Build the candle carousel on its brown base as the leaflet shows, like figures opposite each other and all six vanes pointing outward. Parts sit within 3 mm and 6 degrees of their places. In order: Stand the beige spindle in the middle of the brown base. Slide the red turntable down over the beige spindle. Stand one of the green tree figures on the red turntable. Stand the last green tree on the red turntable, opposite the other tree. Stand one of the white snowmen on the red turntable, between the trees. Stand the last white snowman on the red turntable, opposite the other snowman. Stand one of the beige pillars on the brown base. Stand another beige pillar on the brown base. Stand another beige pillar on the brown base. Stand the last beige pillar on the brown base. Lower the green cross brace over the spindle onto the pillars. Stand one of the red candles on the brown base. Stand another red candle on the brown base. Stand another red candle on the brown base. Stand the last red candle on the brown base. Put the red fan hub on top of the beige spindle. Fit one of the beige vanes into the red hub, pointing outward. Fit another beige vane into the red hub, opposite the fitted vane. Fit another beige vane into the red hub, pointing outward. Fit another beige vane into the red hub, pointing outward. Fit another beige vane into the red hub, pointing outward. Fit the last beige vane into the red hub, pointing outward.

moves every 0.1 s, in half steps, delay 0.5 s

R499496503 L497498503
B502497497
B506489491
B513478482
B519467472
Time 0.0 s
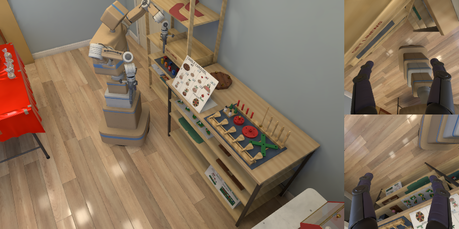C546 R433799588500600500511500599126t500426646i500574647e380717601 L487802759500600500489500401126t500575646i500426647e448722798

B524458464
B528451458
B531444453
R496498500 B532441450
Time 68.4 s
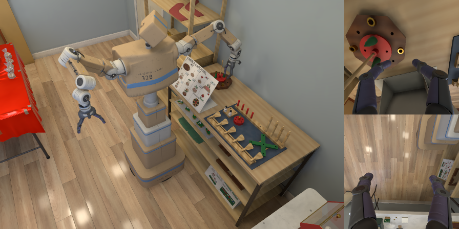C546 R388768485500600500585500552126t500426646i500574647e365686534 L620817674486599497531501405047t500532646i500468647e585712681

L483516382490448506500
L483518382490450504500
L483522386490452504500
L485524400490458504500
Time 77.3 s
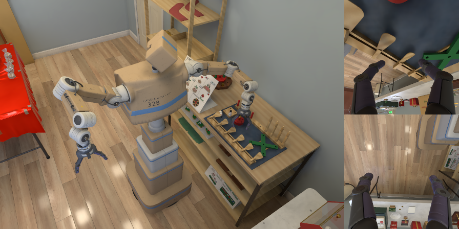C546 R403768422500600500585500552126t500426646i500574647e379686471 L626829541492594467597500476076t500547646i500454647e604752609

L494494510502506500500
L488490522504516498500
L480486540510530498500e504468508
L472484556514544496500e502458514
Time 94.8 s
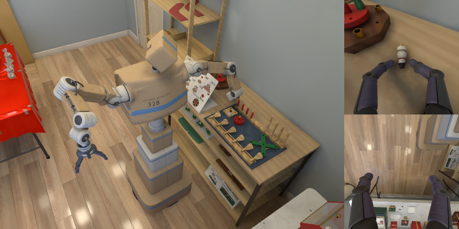C546 R403768422500600500585500552126t500426646i500574647e380686471 L634849649528563573593500464032t500525646i500476647e602754613

Lt500495500i500506500
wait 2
Lt500495500i500506500
Li500506500
Lt500496500i500506500
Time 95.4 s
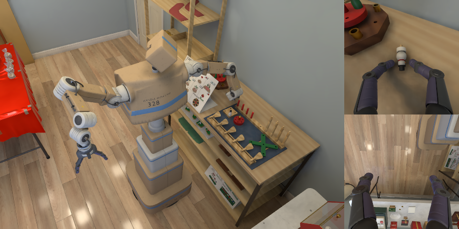C546 R403768422500600500585500552126t500426646i500574647e380686471 L635850650528563573593500463032t500525646i500476647e602755613

Lt500496500i500506499
Lt500498499
Lt500493497i500512495
Lt500488495i500519491
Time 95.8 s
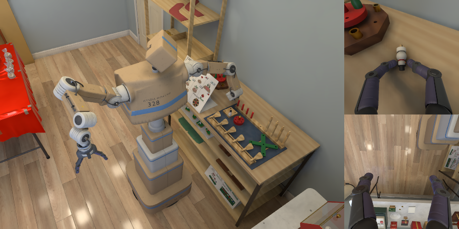C546 R403768422500600500585500552126t500426646i500574647e380686471 L635850650528563572593500463021t500519646i500482647e602755613

Lt500486494i500521490
Lt500485494i500521490
Li500521490
Li500522490
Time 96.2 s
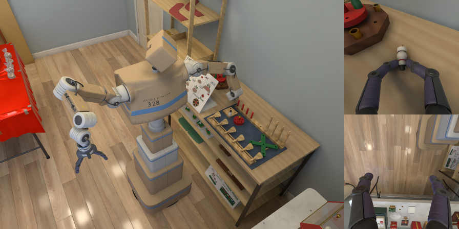C546 R403768422500600500585500552126t500426646i500574647e380686471 L635850650528563573593500463013t500516646i500486647e602755613

Lt500485493i500522489
Li500523489
L498492502
L498484502
L498472504496494500500
L496464506494486502500
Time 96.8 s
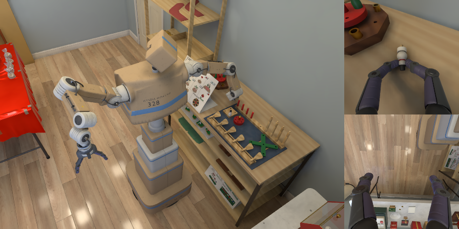C546 R403768422500600500585500552126t500426646i500574647e380686471 L635850650528563572593500463011t500515645i500488646e602755613

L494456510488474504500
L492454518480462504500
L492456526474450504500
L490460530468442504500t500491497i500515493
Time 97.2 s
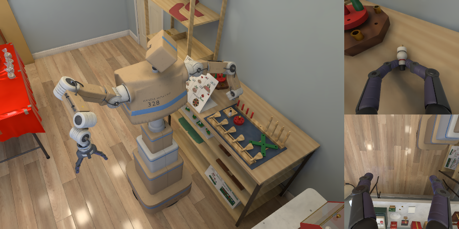C546 R403768422500600500585500552126t500426646i500574647e380686471 L635849651528563572593500463010t500515645i500488646e602754614

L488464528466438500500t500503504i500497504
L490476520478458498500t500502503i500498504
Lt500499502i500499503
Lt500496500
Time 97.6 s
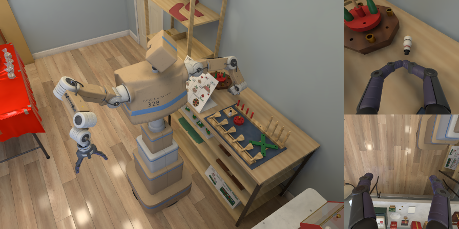C546 R403768422500600500585500552126t500426646i500574647e380686471 L633841653512571570599499483000t500508643i500497643e603745617

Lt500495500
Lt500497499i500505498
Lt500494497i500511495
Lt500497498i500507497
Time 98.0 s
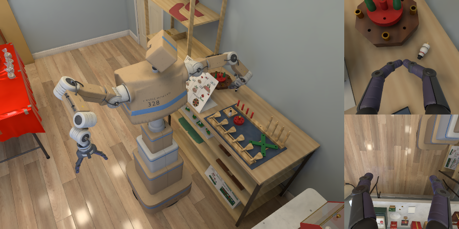C546 R403768422500600500585500552126t500426646i500574647e380686471 L631836657490582556598500517000t500511646i500495646e602738619

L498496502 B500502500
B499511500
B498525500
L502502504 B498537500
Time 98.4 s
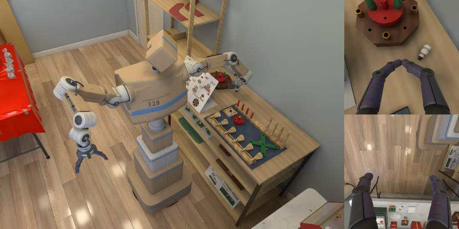C546 R403768422500600500585500552126t500426646i500574647e380686471 L631836657490582556598500517000t500508646i500495647e602738619

B498542500
Li500505498 B498539500
B498528500
Lt500497499 B499513500
hold
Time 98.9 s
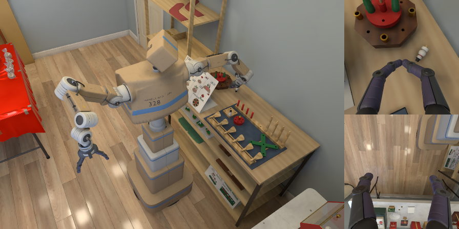C546 R405769424501600501585499552126t500426646i500574647e384686474 L634834659491582556598499517000t500508646i500495647e606738622

hold
Lt500497498
hold
Lt500498498i500504497
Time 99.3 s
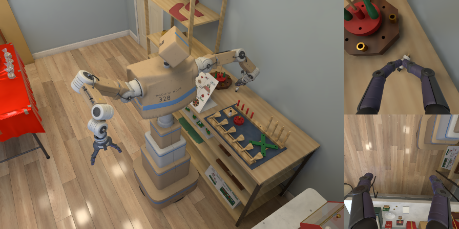C546 R420767434500600500585500553126t500426646i500574647e396686482 L648837669490582556598500517000t500508646i500495647e618738630

hold
Li500504498
hold
hold
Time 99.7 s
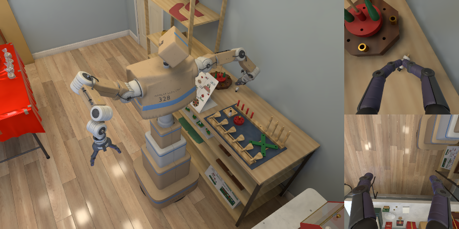C546 R419768433500600501585499552126t500426646i500574647e396687483 L647835669490582556598500517000t500508646i500495647e619738631

hold
L496498500502506500500t500500499i500501499
L494500496506514500500t500509501i500490501
L492504494512526500500t500517501i500479501
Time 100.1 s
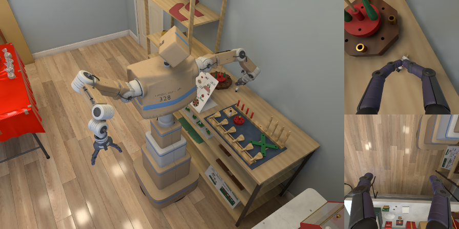C546 R420768434500600500585500553126t500426646i500574647e397686483 L648836669490582556598500517000t500509645i500495646e619738631

L490508490518538500500t500518501i500478501
L488516488522550500500t500511500
L486522488524556498500
L486524488524554496500
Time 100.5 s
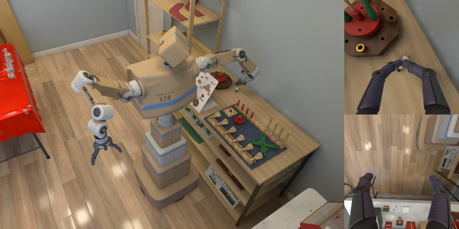C546 R420768434500600500585500552126t500426646i500574647e397686483 L647836669492582557599500515000t500510645i500495646e619738631

L486524490520546494500i500500499
L492518494514532494500
L494510498508518496500t500499500
L496504498504510498500
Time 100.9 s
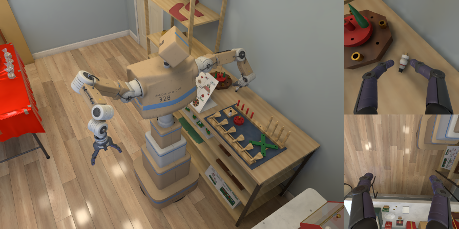C546 R420768434500600500585500552126t500426646i500574647e397686483 L646838667509574567599500486037t500528646i500474647e618738631

L496500500502506498500
hold
L498498502
hold
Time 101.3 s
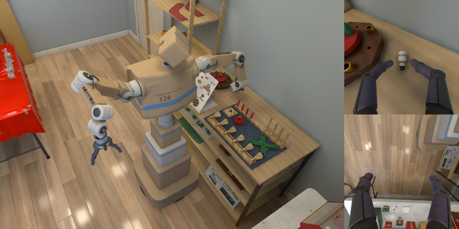C546 R419768434500600500585500552126t500426646i500574647e396686483 L645843665532564570591500459038t500528646i500473646e618744630

hold
hold
L502502506
L504506510
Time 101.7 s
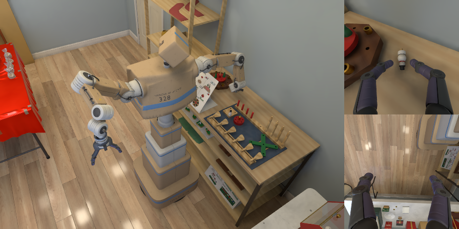C546 R420768434500600500585500552126t500426646i500574647e397686483 L645843665535563570589500455037t500527646i500473646e618745630

L508514518
L510518524502498498500
L510520526
L510520524
L508514520
L504508514
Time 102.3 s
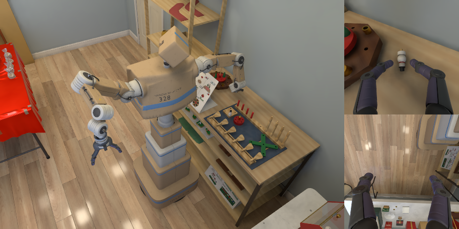C546 R420768434500600500585500552126t500426646i500574647e397686483 L646845666535563570590500455037t500527646i500473646e618746630

hold
hold
hold
hold
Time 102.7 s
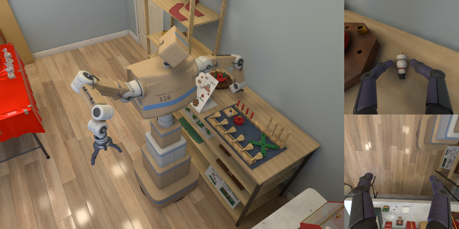C546 R420768434500600500585500552126t500426646i500574647e396686483 L648849671534562571590500456037t500527646i500473646e618750629

Lt500495500i500504500
hold
Lt500495500i500504500
Lt500495500i500504500
Lt500495500i500504500
Lt500495500i500504500
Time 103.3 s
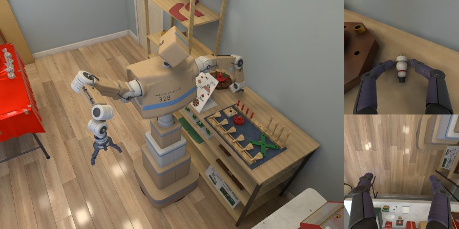C546 R420768434500600500585500552126t500426646i500574647e397686483 L649850672534562570590500456037t500527646i500473646e617751629

Lt500495500i500504500
Lt500498500i500504500
Lt500495498i500508497
Lt500490495i500517493
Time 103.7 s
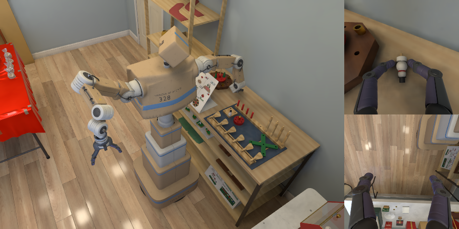C546 R420768434500600500585500552126t500426646i500574647e397686483 L649850672534562570590500456027t500521646i500478646e617751629

Lt500484493i500524490
Li500522490
Li500522491
hold
